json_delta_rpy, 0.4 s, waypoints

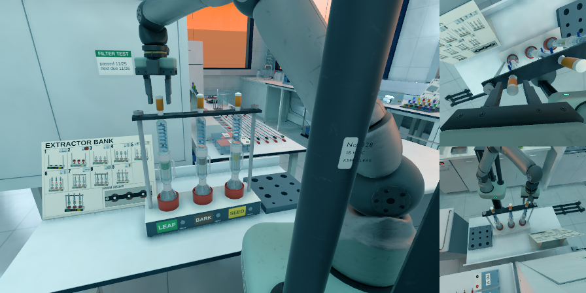R 391 455 458, 0 0 -100, 0 -100 0, 45. Base. Camera -281 272 569, 93 0 -36, 0 -100 1

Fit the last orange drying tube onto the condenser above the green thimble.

{"arm": {"position": {"x": -0.8, "y": 0.2, "z": 22.2}}, "base": {"forward": 0.0, "left": 0.1, "turn_left": 0.0}}
